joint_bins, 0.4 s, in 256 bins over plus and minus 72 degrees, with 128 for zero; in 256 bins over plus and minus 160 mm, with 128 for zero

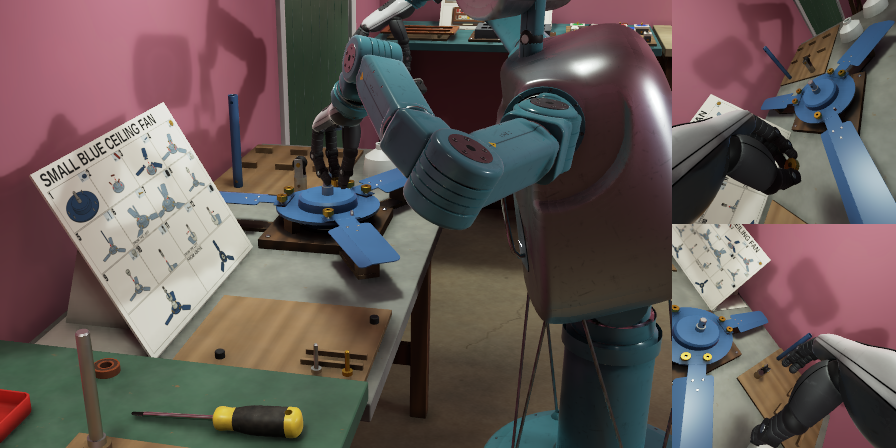R joints 150 67 -88 129 98 -85 51, 468 -230 272, 0 0 -100, 97 26 0, 86, tips 15 -4 124, 21 97 125, 4 98 125. L joints 119 76 -71 137 96 -73 25, 453 224 187, 0 1 -100, -77 63 1, 12, tips 15 -33 125, 25 -60 126, 6 -60 125. Torso joints 96. Base. Camera 146 1512 616, 22 -91 -36, -97 -23 -2

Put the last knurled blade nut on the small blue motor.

128 128 128 128 128 128 128 231 128 128 128 128 128 128 128 128 128 128 97 117 124 116 137 136 0 129 126 127 127 129 128 128 129 128 128 128 128 128
